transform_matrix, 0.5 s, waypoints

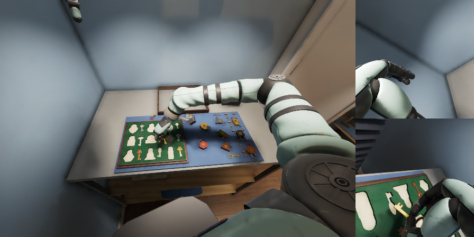R 412 -101 76, -1 0 -100, -17 99 0, 0, tips 15 30 91, 16 42 91, 6 37 54. L 479 27 515, 13 15 -98, -98 -10 -15, 81, tips 13 10 103, 18 -89 104, 3 -90 105. Base. Head -22 45. Camera 110 -32 564, 60 -27 -75, -38 -93 3
right matrix: -0.986 -0.167 -0.009 0.412 -0.166 0.986 -0.005 -0.101 0.010 -0.003 -1.000 0.076; gripper: 0.000; thumb: 0.015 0.030 0.091; index: 0.016 0.042 0.091; middle: 0.006 0.037 0.054
left matrix: 0.124 -0.984 0.130 0.479 -0.984 -0.105 0.147 0.027 -0.131 -0.147 -0.981 0.515; gripper: 0.081; thumb: 0.013 0.010 0.103; index: 0.018 -0.089 0.104; middle: 0.003 -0.090 0.105
base: 0.000 0.000 0.000
head: -0.388 0.780

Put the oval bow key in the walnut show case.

right matrix: -0.967 0.254 -0.002 0.460 0.254 0.967 -0.004 -0.026 0.001 -0.004 -1.000 0.071; thumb: 0.015 0.034 0.089; index: 0.016 0.040 0.091; middle: 0.006 0.038 0.054
left matrix: 0.124 -0.984 0.130 0.479 -0.984 -0.105 0.145 0.027 -0.129 -0.146 -0.981 0.515
